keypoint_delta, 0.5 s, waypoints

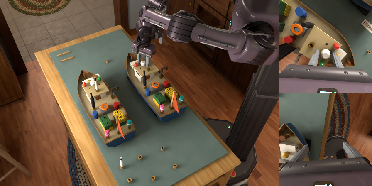R 66 1003 1242, 0 100 0, 72 0 70, 110. L 9 970 1068, 0 100 0, -86 0 52, 38. Base. Camera 1135, -1 75 66, 100 1 0

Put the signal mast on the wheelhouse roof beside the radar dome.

R500500500 L499485499497500503504500498 B500500500
